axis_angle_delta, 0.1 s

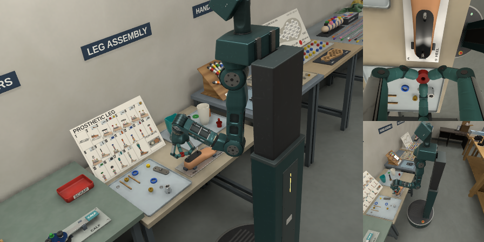R 373 89 111, 0 1 -100, -88 47 1, 22, tips 0 -21 135, 16 10 135, -16 9 135. Base. Camera -703 992 1119, 65 -57 -50, -71 -69 -14

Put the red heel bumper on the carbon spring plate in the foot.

position: 0.3 -1.8 0.3; rotation: -0.14 -0.02 -0.99 3.5; gripper: 0.7; thumb: 0.0 0.4 -0.3; index: -0.6 -0.3 -0.4; middle: 0.6 -0.3 -0.4
base: 0.0 0.0 0.0
